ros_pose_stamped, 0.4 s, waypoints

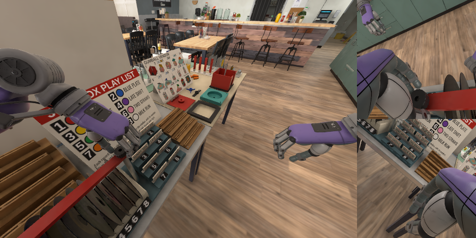R 416 -298 170, 0 1 -100, 34 94 1, 14, tips 16 32 125, 21 61 126, 4 61 126, -13 62 122. L 353 183 217, 1 1 -100, 4 100 1, 38, tips 16 -20 125, 21 -74 126, 4 -72 125, -13 -71 121. Base. Head 6 42. Camera 192 9 494, 73 8 -67, 11 -99 0
right_pose: {position: {x: 0.4159, y: -0.2984, z: 0.1698}, orientation: {x: 0.175, y: 0.985, z: 0.003, w: 0.001}}
right_gripper: {position: 0.0140}
right_thumb: {thumb_x: 0.0156, thumb_y: 0.0322, thumb_z: 0.1246}
right_index: {index_x: 0.0213, index_y: 0.0611, index_z: 0.1255}
right_middle: {middle_x: 0.0036, middle_y: 0.0612, middle_z: 0.1256}
right_ring: {ring_x: -0.0125, ring_y: 0.0618, ring_z: 0.1217}
left_pose: {position: {x: 0.3526, y: 0.1834, z: 0.2165}, orientation: {x: 0.022, y: 1.000, z: 0.006, w: 0.004}}
left_gripper: {position: 0.0380}
left_thumb: {thumb_x: 0.0157, thumb_y: -0.0201, thumb_z: 0.1247}
left_index: {index_x: 0.0212, index_y: -0.0738, index_z: 0.1257}
left_middle: {middle_x: 0.0039, middle_y: -0.0725, middle_z: 0.1252}
left_ring: {ring_x: -0.0125, ring_y: -0.0709, ring_z: 0.1212}
base: {forward: 0.0000, left: 0.0000, turn_left: 0.000}
head: {pan: 0.107, tilt: 0.739}

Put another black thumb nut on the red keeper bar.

right_gripper: {position: 0.0141}
right_thumb: {thumb_x: 0.0155, thumb_y: 0.0320, thumb_z: 0.1246}
right_index: {index_x: 0.0213, index_y: 0.0608, index_z: 0.1255}
left_pose: {position: {x: 0.3530, y: 0.1844, z: 0.2316}, orientation: {x: 0.020, y: 1.000, z: 0.006, w: 0.004}}
left_gripper: {position: 0.0385}
left_thumb: {thumb_x: 0.0148, thumb_y: -0.0198, thumb_z: 0.1247}
left_index: {index_x: 0.0212, index_y: -0.0746, index_z: 0.1257}
left_middle: {middle_x: 0.0039, middle_y: -0.0729, middle_z: 0.1252}
left_ring: {ring_x: -0.0125, ring_y: -0.0733, ring_z: 0.1212}
head: {pan: 0.106, tilt: 0.738}
